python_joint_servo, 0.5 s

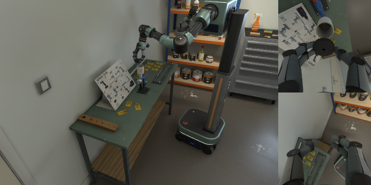R joints 8 39 122 27 -97 161, 513 -389 370, 48 -17 -86, -74 -60 -29, 33, tips 0 -26 145, 12 25 147, -12 24 147. L joints 6 64 101 47 -98 -11, 451 566 356, 9 30 -95, -95 30 1, 48, tips 0 32 145, 12 -35 146, -12 -33 146. Torso joints 900. Base. Camera -381 1655 979, 50 -65 -57, -81 -59 -3
right.servo_j([0.133, 0.679, 2.126, 0.467, -1.699, 2.809])
right.gripper.move(0.033)
right.move_thumb(0.000, -0.026, 0.145)
right.move_index(0.012, 0.025, 0.147)
right.move_middle(-0.012, 0.024, 0.147)
left.servo_j([0.109, 1.110, 1.766, 0.821, -1.718, -0.186])
left.gripper.move(0.048)
left.move_thumb(0.000, 0.032, 0.145)
left.move_index(0.012, -0.035, 0.146)
left.move_middle(-0.012, -0.033, 0.146)
torso.move(0.900)
base.move(0.000, 0.000, 0.000)

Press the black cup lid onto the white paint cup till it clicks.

right.gripper.move(0.034)
right.move_middle(-0.012, 0.025, 0.146)
left.servo_j([0.051, 1.091, 1.801, 0.794, -1.679, -0.144])
left.gripper.move(0.034)
left.move_thumb(0.000, 0.006, 0.136)
left.move_index(0.012, -0.013, 0.142)
left.move_middle(-0.012, -0.012, 0.141)
